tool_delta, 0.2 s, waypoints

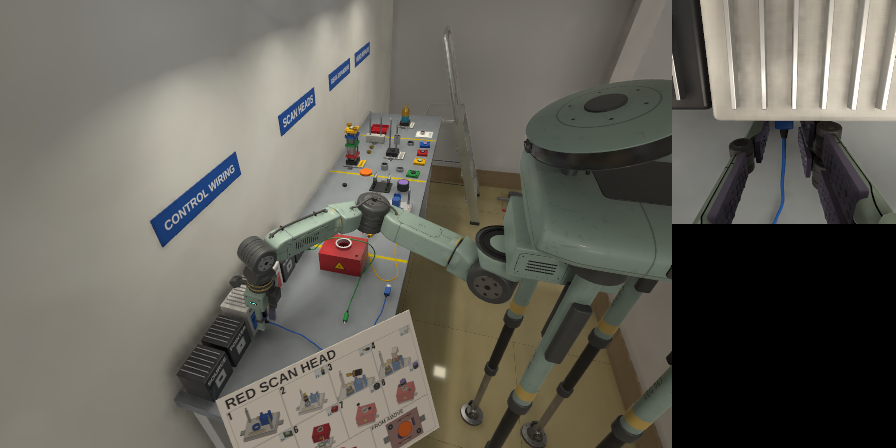R -236 770 597, -11 99 4, 31 0 95, 28. Base. Camera 1672, -3 61 79, 100 5 0

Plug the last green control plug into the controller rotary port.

R494500483500501500500 B500500500
